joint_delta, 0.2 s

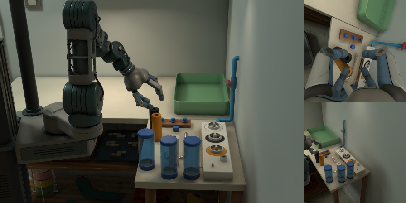R joints 60 -131 4 135 37 22 97, 423 94 158, 59 2 -80, 57 -71 41, 60, tips 0 -41 157, 38 0 156, 0 38 156, -38 0 156. Torso joints 577. Base. Camera 150 -1413 812, 16 90 -40, 98 -19 -3

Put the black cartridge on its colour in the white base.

R495500504497502509496503t500499501i503500501m500503501r497500501 B500500500
